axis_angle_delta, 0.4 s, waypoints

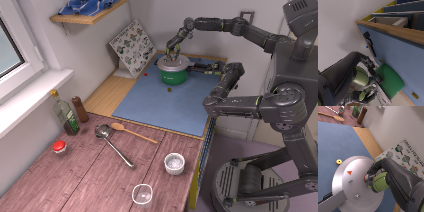R 647 -271 176, 0 0 -100, 87 49 0, 19, tips 15 30 124, 24 64 125, 6 64 125, -10 40 64, -21 39 58. L 419 -254 115, 95 2 -30, 7 96 27, 24, tips 15 -27 124, 25 -64 126, 7 -67 125, -10 -43 56, -22 -42 51. Base. Camera 230 899 877, 32 -67 -67, -93 -37 -7

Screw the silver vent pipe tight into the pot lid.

right position: 0.1 0.0 0.1; rotation: 0.00 0.00 -1.00 40.1; gripper: 0.4; thumb: 0.1 1.5 -0.5; index: -0.2 -0.8 -0.2; middle: 0.0 -0.9 -0.4; ring: 0.0 0.0 -0.3; little: 0.1 0.0 -0.3
left position: 0.0 0.1 0.0; rotation: -0.75 0.30 0.60 0.1; gripper: 0.9; thumb: -0.1 -0.9 -0.2; index: -0.1 0.1 0.0; middle: 0.0 0.8 -0.3; ring: 0.0 0.0 0.0; little: 0.0 0.0 0.0
base: 0.0 0.0 0.0
